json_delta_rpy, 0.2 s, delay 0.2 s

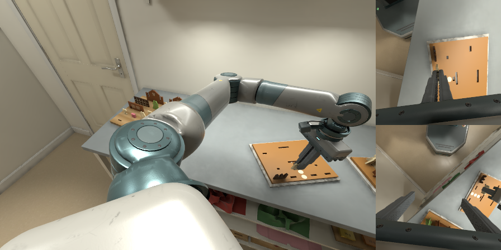R 601 -25 300, 0 0 -100, 0 100 0, 128. L 588 223 104, 0 0 -100, 24 97 0, 5. Base. Head 69 43. Camera 87 78 605, 26 68 -68, 93 -36 0

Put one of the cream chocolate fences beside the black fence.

{"right": {"position": {"x": -0.3, "y": 0.4, "z": 0.2}}, "left": {"position": {"x": 0.1, "y": 0.3, "z": -5.9}, "rotation": {"roll": 0.0, "pitch": 0.0, "yaw": -0.3}, "grip": 0.00}}
